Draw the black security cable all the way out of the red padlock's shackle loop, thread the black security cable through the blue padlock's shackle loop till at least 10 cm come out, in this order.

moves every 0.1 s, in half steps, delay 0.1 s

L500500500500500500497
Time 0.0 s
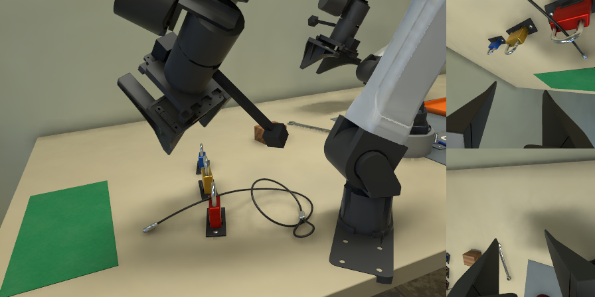C522 R559541493459591507575530559075 L483540364454567558435518427075

L506502500493506502500
L515506501482516502496
L527508501469526504500
L533506503458534506495
L534502501452538509500
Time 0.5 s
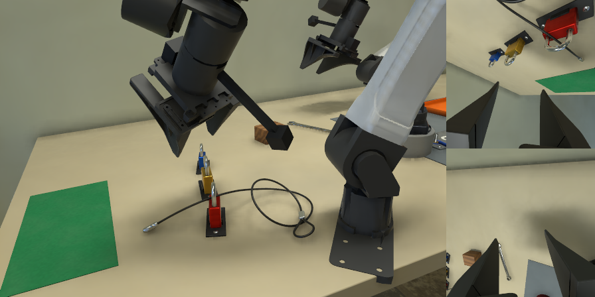C522 R559541493459591507575530559075 L487543365460574554426508433063

L532502499452540511496
L530504498452540511500
L530506498452540511495
L529510495452540509500
L532514494451540506496
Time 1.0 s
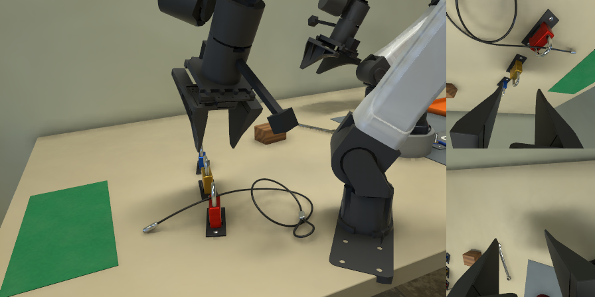C522 R559541493459591507575530559075 L494545365467589532409480463054

L532518494450540504500
L532520494450540504496
L528518493449540506500
L524518491450540504495
L522518491447542505500
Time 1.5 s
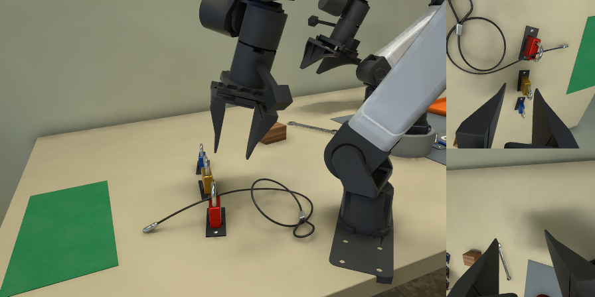C522 R559541493459591507575530559075 L500548365468594506406467504041

L520518492447540505500
L518516491447540505500
L514514490447540505500
L512512489447542505500
L510512491447542507500
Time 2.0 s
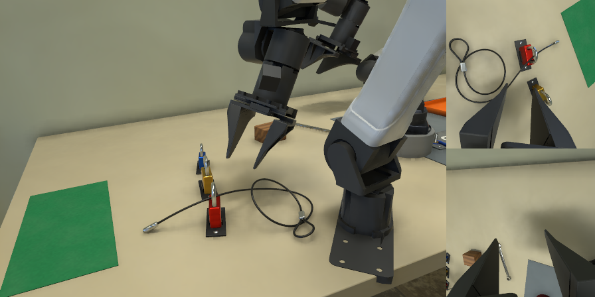C522 R559541493459591507575530559075 L504551364461590480416473547041

L505510493453538507500
L502508494458534506500
L500504494469524504500
hold
L500500494
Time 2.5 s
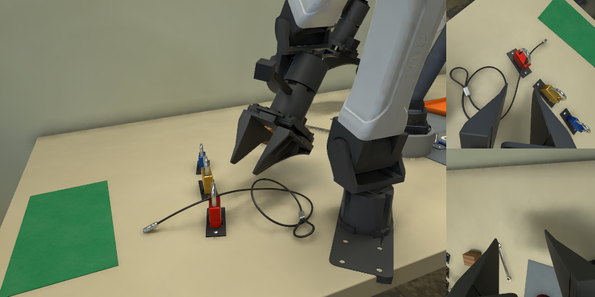C522 R559541493459591507575530559075 L505553364450579465432488572041

hold
L500500494494504500493
L498514495494502500500
L493536495494502500495
L489550494494502500500
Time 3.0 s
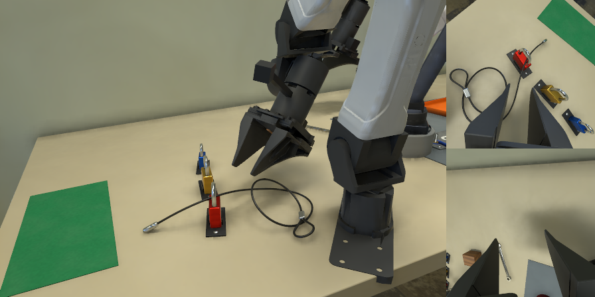C522 R559541493459591507575530559075 L505555364450579465432489572029

L489550490494502500497
L488540487494500500500
L488532487
L489522488
hold
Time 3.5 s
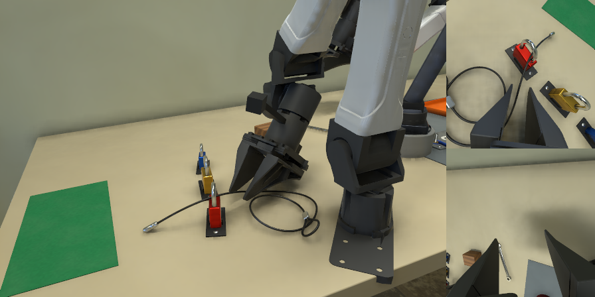C522 R559541493459591507575530559075 L503565362450578463432491573026

hold
L498502495497500501474
hold
hold
hold
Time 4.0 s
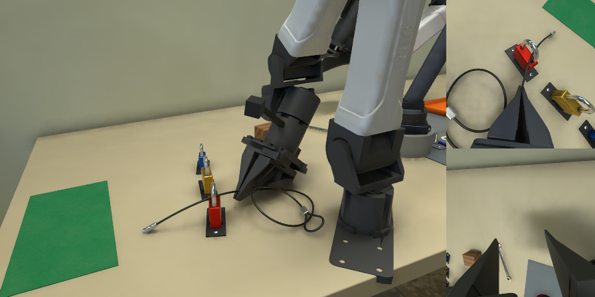C522 R559541493459591507575530559075 L502565362450578463432491573001

hold
hold
hold
hold
hold
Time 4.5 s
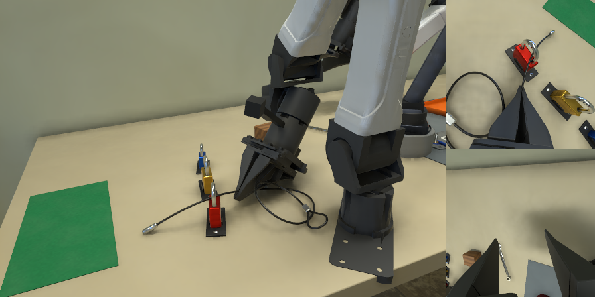C522 R559541493459591507575530559075 L502565362450578463432492573001

L523492508497492503500
L546484520496482505500
L559476531496478505500
L558474533498476506500
L559476531498476506500
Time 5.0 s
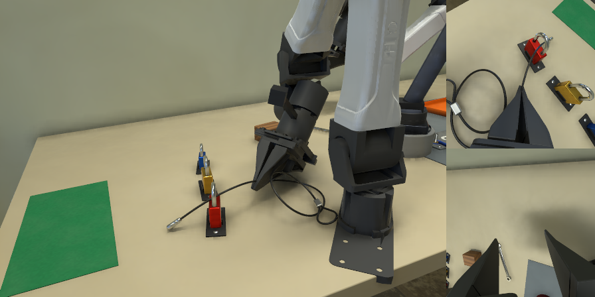C522 R559541492459591507575530559075 L510563365452576456426491567001

L560480529495476507500
L562480530494476506500
L560480527494476504500
L562478528494474504500
L561478526494476504500
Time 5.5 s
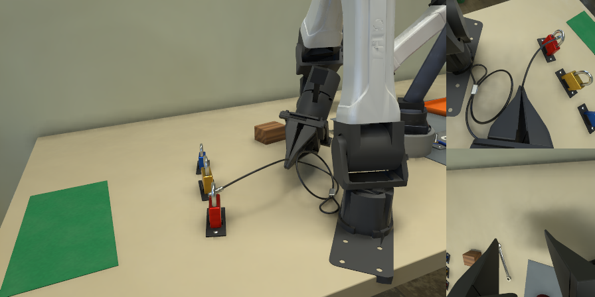C522 R559541493459591507575530559075 L525558373459573445414488549001

L543484517494484504500
hold
hold
L504498501
hold
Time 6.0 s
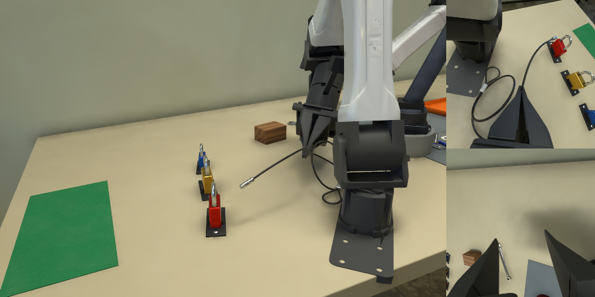C522 R559541493459591507575530559075 L531556375462571440410487542001

hold
hold
hold
L502492526502510501500
L500488555504522501500
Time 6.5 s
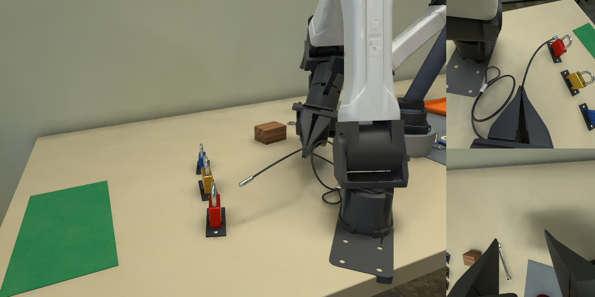C522 R559541493459591507575530559075 L531556376462571440410487542001

L499484580506530502500
L500486591508534503500
L497494599511534504500
L493504604513534505500
L490510594513532505500
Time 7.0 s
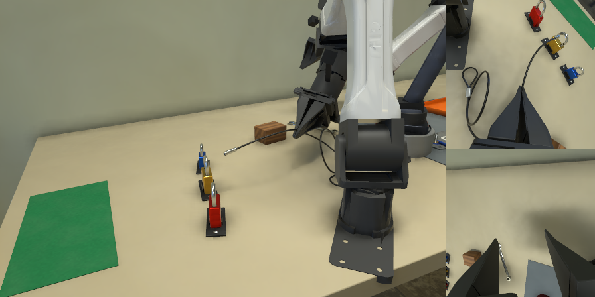C522 R559541493459591507575530559075 L531553396448574458423481561001

L492514584511530504500
L492512565508524503500
L491512550506516502500
L493508532504510501500
hold
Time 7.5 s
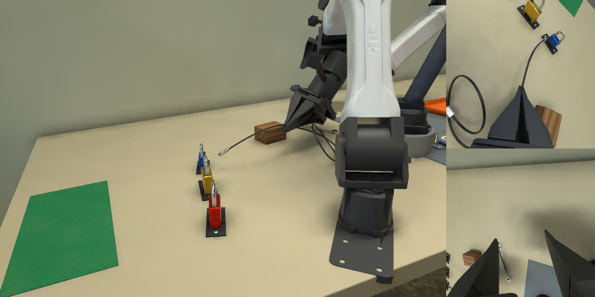C522 R559541493459591507575530559075 L528556411441576473435475572001

L498502512
L499502510
hold
hold
hold
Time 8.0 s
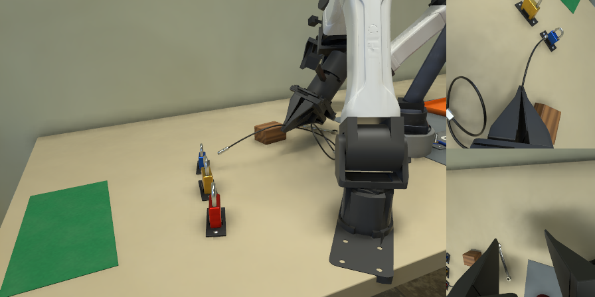C522 R559541493459591507575530559075 L528556411440576474436475573001

L488492511497502501500
L476484513495500502500
L474482514
L475488510
L478494507499500502500
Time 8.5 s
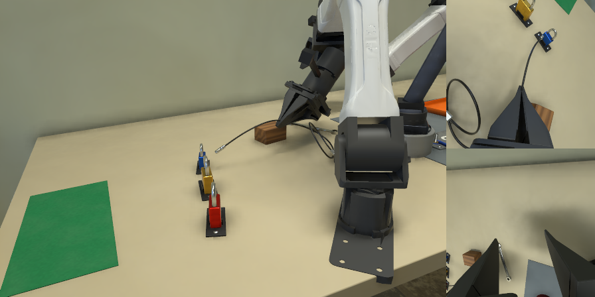C522 R559541493459591507575530559075 L525554413440576473436476573001

L482498504501500503500
L488500504
L492500504502502501500
hold
hold
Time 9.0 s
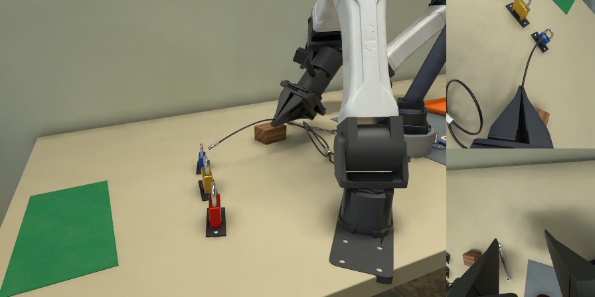C522 R559541493459591507575530559075 L523554414440576473436475573001

hold
hold
hold
hold
hold
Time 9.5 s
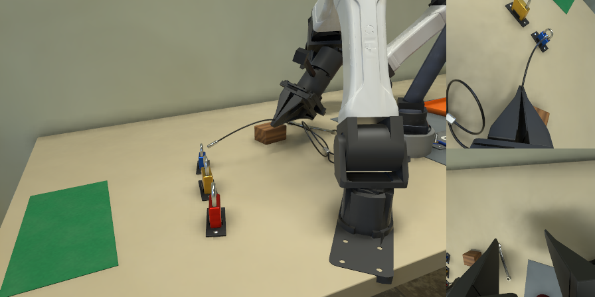C522 R559541493459591507575530559075 L523554414440576473436475573001

L487498495
L479498493
L473498493
L472496496
L461500497
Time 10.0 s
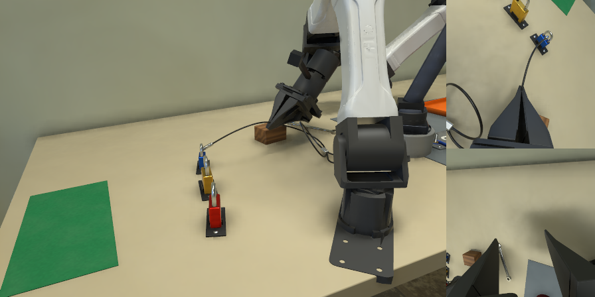C522 R559541493459591507575530559075 L520555413440575472436476573001

L453502496
L463502498
hold
hold
hold
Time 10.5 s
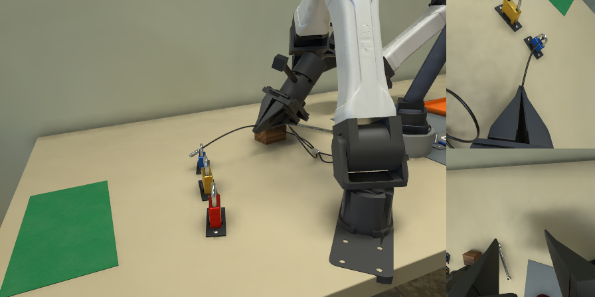C522 R559541493459591507575530559075 L514556413441576473436476573001

hold
hold
hold
hold
hold
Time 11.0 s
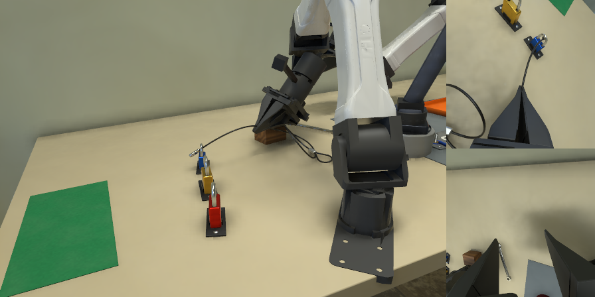C522 R559541493459591507575530559075 L514556413441576473436476573001

hold
L485500488501512503500
L475506474501522503500
L468510465501530503500
L462512470503532503500
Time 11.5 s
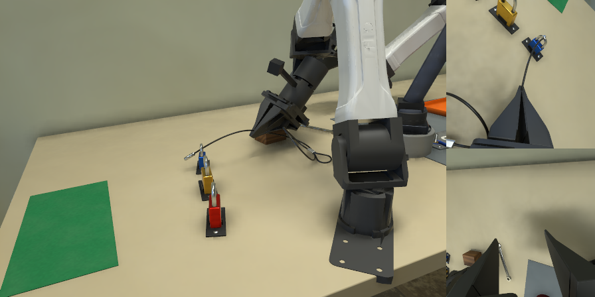C522 R559541493459591507575530559075 L511558409438575478443476579001

L459512471501534503500
L459510473499536502500
L457510477500536500500
L456512480501536498500
L455510484501536498500
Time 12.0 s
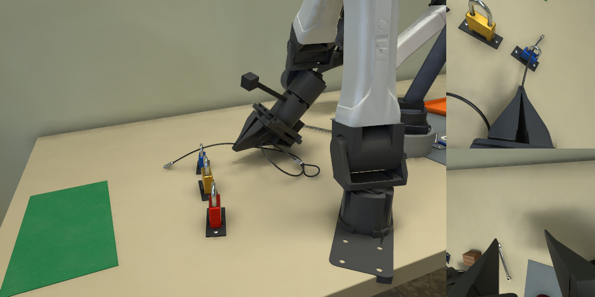C522 R559541493459591507575530559075 L502561403434575497468476592001

L458508487500534500500
L461504491502532501500
L466504494502528501500
L478502497502518501500
hold
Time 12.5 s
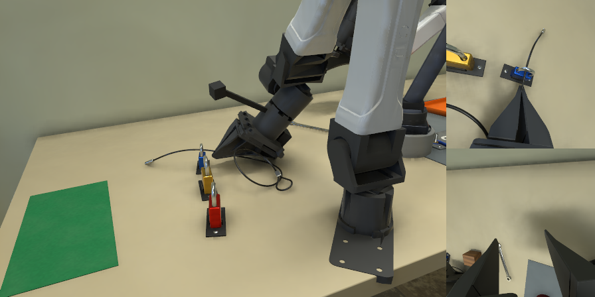C522 R559541493459591507575530559075 L493563401435575514493476597001

hold
hold
hold
hold
hold
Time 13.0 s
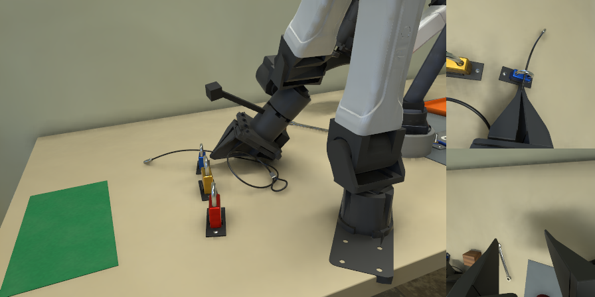C522 R559541493459591507575530559075 L492563401436575515495476597001

hold
hold
hold
hold
hold
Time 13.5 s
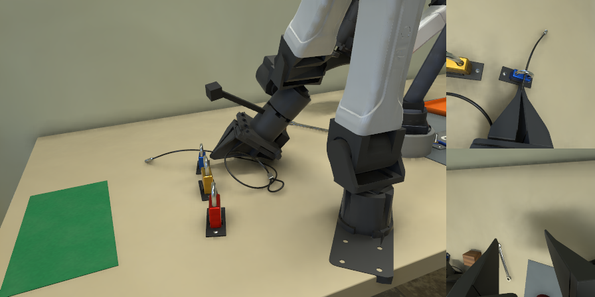C522 R559541493459591507575530559075 L492563401436575515495476597001

hold
hold
hold
L501500498501500498517
hold
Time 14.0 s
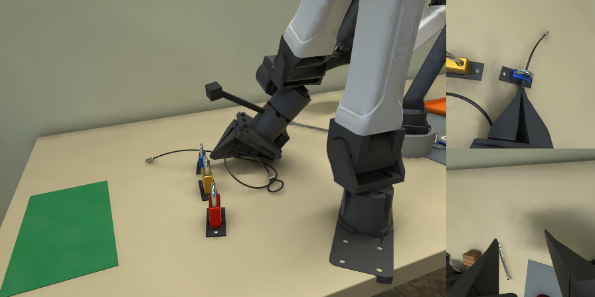C522 R559541493459591507575530559075 L492563401436575515495476597002

hold
L500498500
L503494499503500499508
L513478498
L524460498500500500510
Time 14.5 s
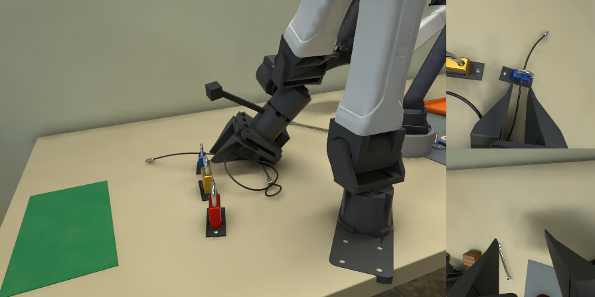C522 R559541493459591507575530559075 L492562401436575515495476597026

L532442499
L532430499502500501514
L532420499
L530420500
L521442501501500503500
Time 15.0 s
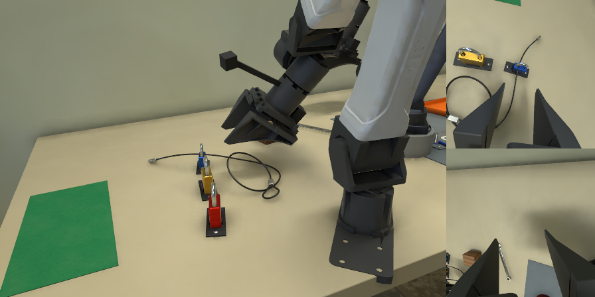C522 R559541493459591507575530559075 L500549400437576514495477597050

hold
hold
hold
hold
hold
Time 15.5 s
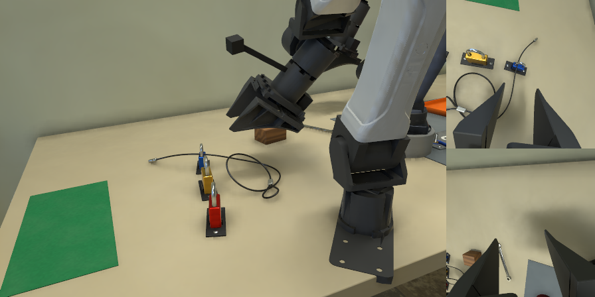C522 R559541493459591507575530559075 L502545399437576514495478597050

hold
hold
hold
hold
hold
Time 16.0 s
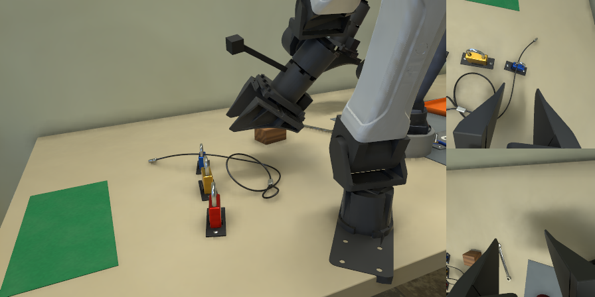C522 R559541493459591507575530559075 L502545399437576514495478597050

hold
hold
hold
hold
hold
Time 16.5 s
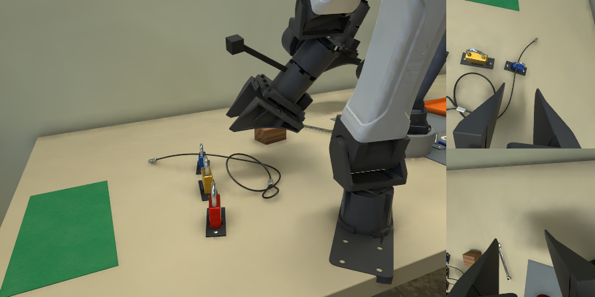C522 R559541493459591507575530559075 L502545399437576514495478597050

hold
hold
hold
hold
hold
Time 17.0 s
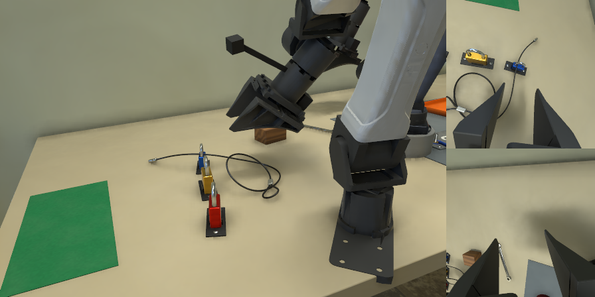C522 R559541493459591507575530559075 L502545399437576514495478597050

done
